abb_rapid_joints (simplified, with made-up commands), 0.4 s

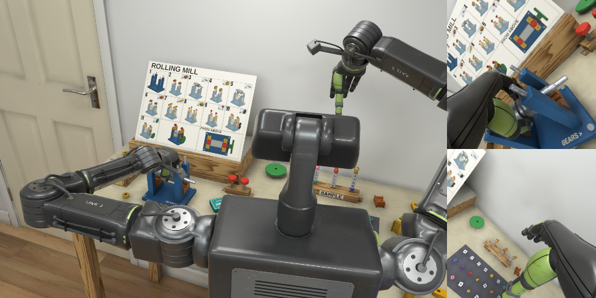R joints 141 29 -100 86 -78 88 -124, 480 -106 400, 0 0 -100, 100 0 0, 96, tips 15 -12 123, 21 106 124, 4 106 125, -13 107 122, -28 104 102. L joints 99 85 -105 118 46 -40 38, 507 380 93, 35 14 -93, -92 24 -31, 33, tips 15 -24 124, 23 -71 125, 6 -71 125, -10 -43 56, -22 -42 51. Torso joints 367. Base. Camera -523 53 821, 85 12 -51, 15 -99 2
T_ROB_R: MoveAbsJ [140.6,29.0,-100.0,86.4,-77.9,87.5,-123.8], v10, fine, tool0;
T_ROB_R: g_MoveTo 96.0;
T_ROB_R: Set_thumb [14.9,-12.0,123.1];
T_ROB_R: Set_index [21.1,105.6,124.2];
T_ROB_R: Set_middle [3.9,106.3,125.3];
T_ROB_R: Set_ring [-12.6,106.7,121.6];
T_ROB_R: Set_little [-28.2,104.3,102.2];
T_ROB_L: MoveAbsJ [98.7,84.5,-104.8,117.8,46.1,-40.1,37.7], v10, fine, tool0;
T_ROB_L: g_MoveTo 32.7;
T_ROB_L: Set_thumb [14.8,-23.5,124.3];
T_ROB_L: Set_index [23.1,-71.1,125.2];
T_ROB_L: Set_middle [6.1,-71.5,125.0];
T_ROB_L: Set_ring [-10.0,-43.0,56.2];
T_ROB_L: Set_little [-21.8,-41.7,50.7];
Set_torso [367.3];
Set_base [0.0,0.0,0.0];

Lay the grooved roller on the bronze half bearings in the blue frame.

T_ROB_R: MoveAbsJ [140.6,29.0,-100.0,86.5,-77.9,87.5,-123.8], v10, fine, tool0;
T_ROB_L: MoveAbsJ [97.3,84.4,-105.0,118.3,42.8,-39.9,41.5], v30, fine, tool0;
T_ROB_L: g_MoveTo 18.0;
T_ROB_L: Set_thumb [17.2,-56.2,112.2];
T_ROB_L: Set_index [21.5,-54.9,120.9];
T_ROB_L: Set_middle [5.5,-55.3,118.9];
T_ROB_L: Set_ring [-10.1,-42.8,56.0];
T_ROB_L: Set_little [-21.4,-41.7,50.7];
